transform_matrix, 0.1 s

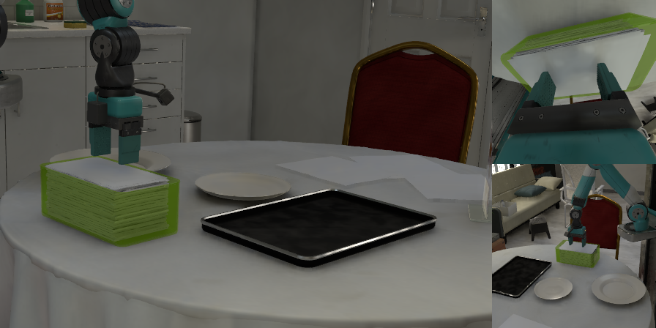R 531 -249 877, 0 0 -100, 72 -69 0, 71. Camera 768 -1665 1193, 0 97 -22, 100 1 4
matrix: 0.694 0.720 -0.001 0.531 0.720 -0.694 0.005 -0.249 0.002 -0.004 -1.000 0.877; gripper: 0.071

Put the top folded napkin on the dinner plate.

matrix: 0.694 0.720 -0.003 0.527 0.720 -0.694 -0.004 -0.249 -0.005 0.001 -1.000 0.872
